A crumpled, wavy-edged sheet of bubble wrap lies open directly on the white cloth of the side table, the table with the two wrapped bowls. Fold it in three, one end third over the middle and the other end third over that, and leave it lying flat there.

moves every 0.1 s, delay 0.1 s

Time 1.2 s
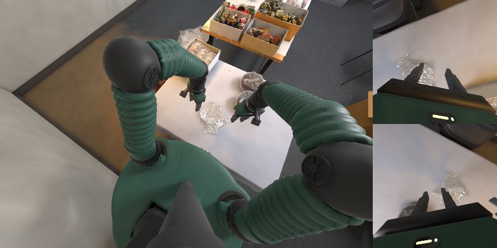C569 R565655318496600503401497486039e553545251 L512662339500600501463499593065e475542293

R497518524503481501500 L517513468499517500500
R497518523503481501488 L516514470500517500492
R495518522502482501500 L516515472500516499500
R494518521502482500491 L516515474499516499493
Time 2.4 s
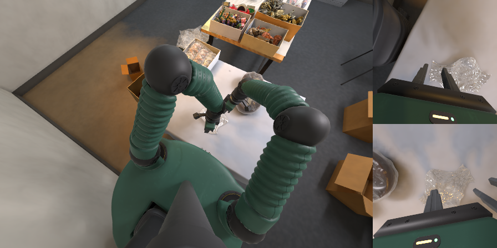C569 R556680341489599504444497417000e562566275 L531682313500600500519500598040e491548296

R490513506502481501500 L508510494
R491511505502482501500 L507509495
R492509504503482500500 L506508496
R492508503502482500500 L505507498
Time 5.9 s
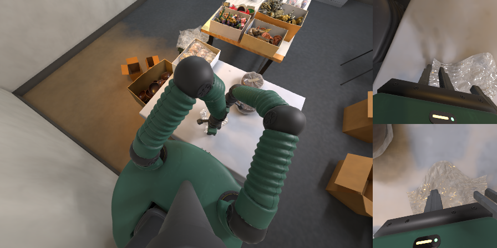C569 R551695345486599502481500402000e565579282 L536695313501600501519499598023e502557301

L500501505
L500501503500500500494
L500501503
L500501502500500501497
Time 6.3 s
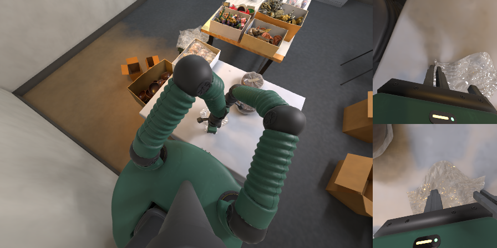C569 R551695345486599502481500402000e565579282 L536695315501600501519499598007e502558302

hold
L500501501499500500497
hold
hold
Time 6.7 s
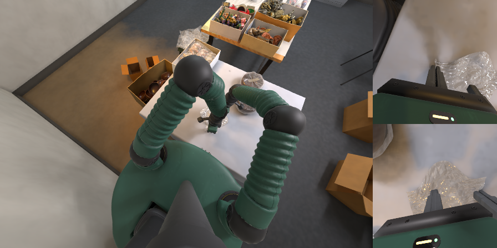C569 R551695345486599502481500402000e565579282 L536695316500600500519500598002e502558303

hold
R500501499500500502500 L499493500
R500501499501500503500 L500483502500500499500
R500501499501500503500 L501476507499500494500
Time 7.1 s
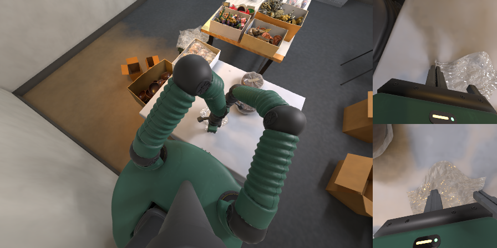C569 R551695345484599503481499402000e566578282 L536694316500600500519500598002e499556302

L502474513498500489500
L503477519496500485500
L504482523496500483500
L505489527496500482500
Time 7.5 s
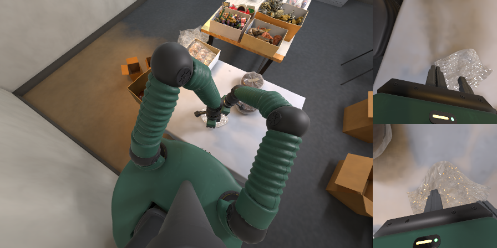C569 R551695345482598504481500402000e567579282 L537685321514599498519500598002e488552306

L505496528496500482500
L506502528497500485500
L505508527498500489500
L505514522499500494500
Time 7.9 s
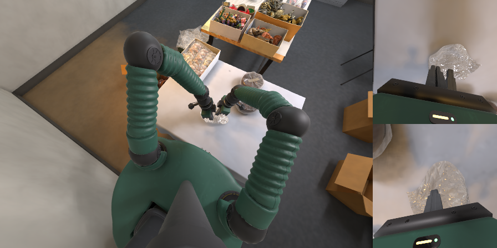C569 R551695345483598503481500402000e567579281 L540683333538592492520500598002e468560323

L504517516
L502518509
L501517504
L501514501
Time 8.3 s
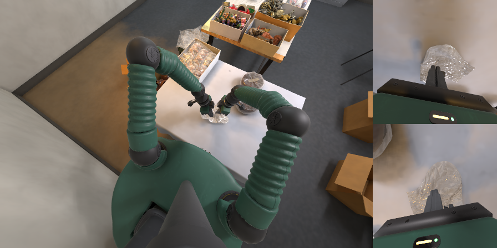C569 R551695344483598503481500402000e567579281 L541690339542590491520500598002e467566329

L500510500
hold
hold
L500502500
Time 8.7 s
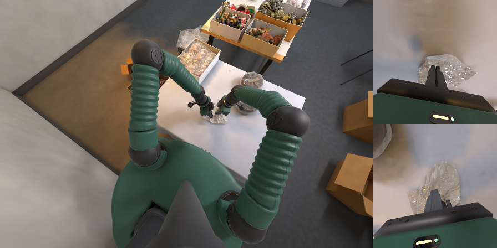C569 R551695345483598504481500402000e567579281 L541694340542590492520500598002e469569331

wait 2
R501493499
R503484497499500500520
R506475489499500498500
R507472479499500496540
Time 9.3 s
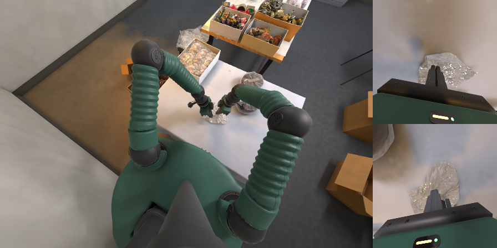C569 R552691344483598503481500402006e567574279 L541694340542591491520500598002e468569331

R506477468499500494500
R503487461498500492500
R498498461498500493500
R496507466498500494500
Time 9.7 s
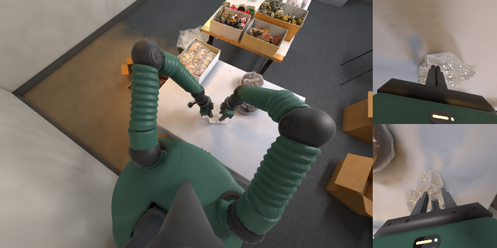C569 R554683330492600502481500402040e562562271 L541694340542591492520500598002e468569331

R496515480
R499519494
R500519501
R501517503
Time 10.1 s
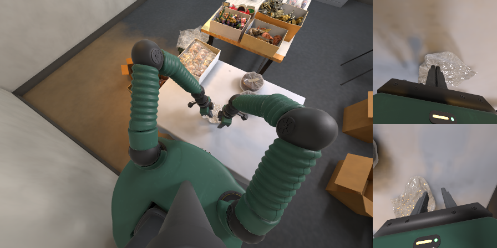C569 R552690324496600500481500402040e561563273 L541694340542590492520500598002e469569331

R501513502
R501509501500500500492
R501504502
R500501503500500500492
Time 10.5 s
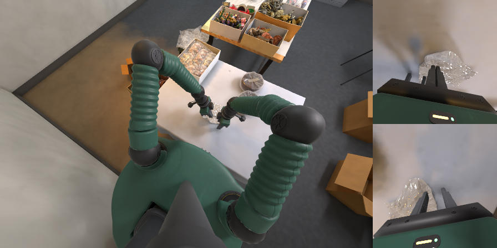C569 R553695325496600501481500402033e561566275 L541694340542590492520500598002e469569331

R501501504500500500492
R501501505
R501501505500500500492
R501501505
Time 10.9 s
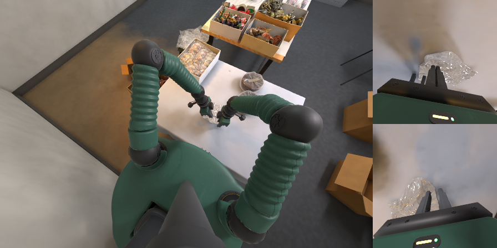C569 R553695327496600501481500402018e561568276 L541694340542590492520500598002e469569331

R501501504499500500493
R501501503
R501501502500500500497
R501501502
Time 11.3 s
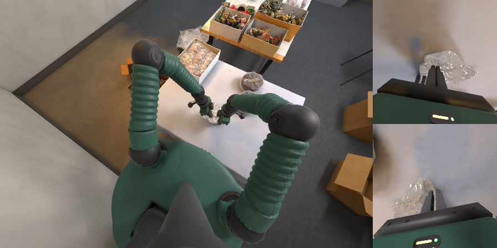C569 R554695329496600500481500402003e562568277 L541694340542590492520500598002e469569331

R501501501500500500497
hold
hold
hold
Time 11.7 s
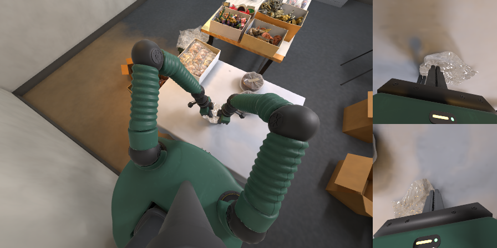C569 R554695329496600501481500402002e562569277 L541694340542590492520500598002e469569331

R499500497500500500512
R499499495500500500528
R499496493
R498490493500500501524
R491483491500500503500
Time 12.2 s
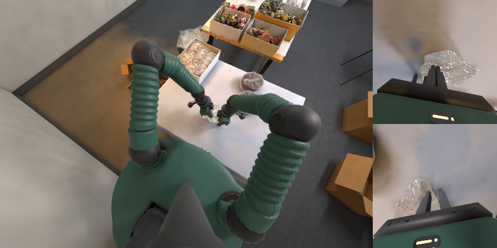C569 R553695328496600501481500402030e561567276 L541694340542590492520500598002e469569331

R486480490501500505500
R485488494501500507500
R487501499501500507500
R492511502
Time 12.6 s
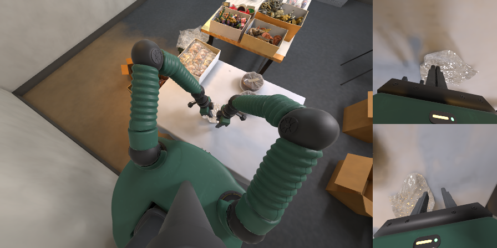C569 R548689325489599502481500402040e564563272 L541694340542590492520500598002e469569332

R497515503
R500513503
R501509502500500501492
R501504502
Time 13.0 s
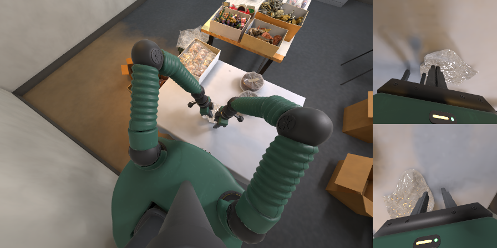C569 R546694326486599502481499402040e565567275 L541694340542590492520500598002e469569331

R501501503
R501502503500501500492
R502502505e496503504
R502501504499500500492e496504504
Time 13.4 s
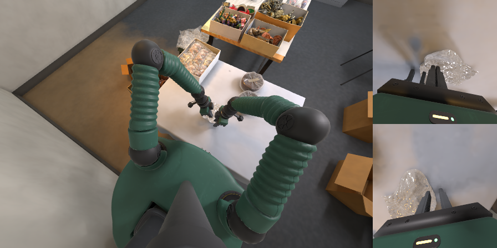C569 R547695327486599503480500402023e565568275 L541694340542591492520500598002e469569332

R501502505e499505504
R501502503500500500493
R501502503
R501501502499500500497
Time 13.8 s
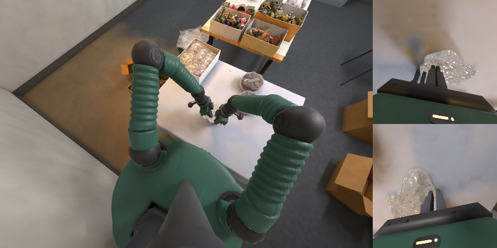C569 R547695329486599503481500402007e564569276 L541694340542590492520500598002e469569331

hold
R501502500
hold
hold
R500502499502500508500 L500501500500500500510
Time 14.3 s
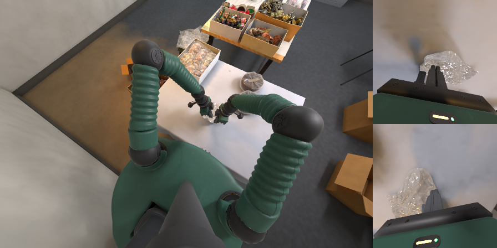C569 R547695330486599502481499402000e564569277 L541694340542590492520500598002e469569332

R500502499503500516500 L500501501500500500512
R501502499504500520500 L500500500
R501502499504500520500 L500499500500500501510
R501502499503500513500 L500496502501500502500
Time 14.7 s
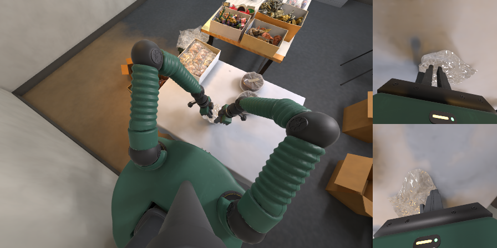C569 R548694330466594506481500402000e582575272 L541694341542590492520500598021e468569332

R500503499501500506500 L499491503501500504500
L498483504501500505500
L497477502501499505508
L496471494501500507500
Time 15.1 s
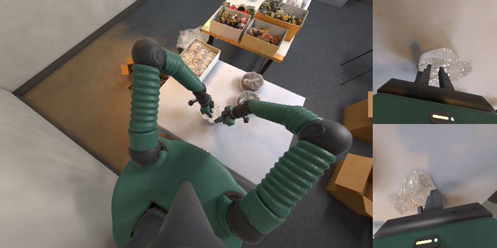C569 R547694330458590508481500402000e586577270 L540689342537593493519499598030e471563326

L494470485501500508508
L494477474502500508500
L493489466502500508500
L494503462501500508500
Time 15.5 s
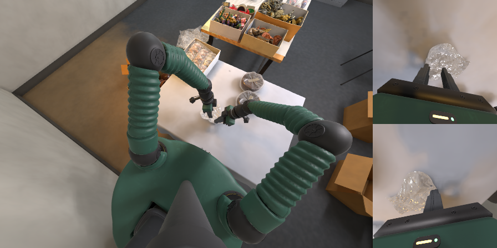C569 R547694330458590508481500402000e586577270 L538679334527596496519499598040e476552313

R500504500 L496513464501500507500
L500519481501500506500
L503520498500500505500
L505518509500500504500
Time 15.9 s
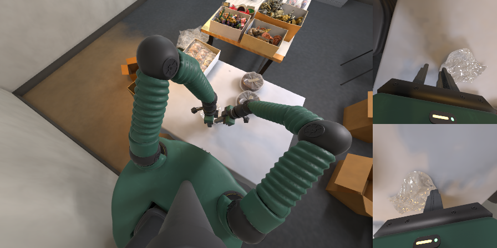C569 R547694331458590508481500402000e586577271 L536684324518598497519499598040e484552309

L504516512501500503500
L503515509
L501515505
L501513503500500500500
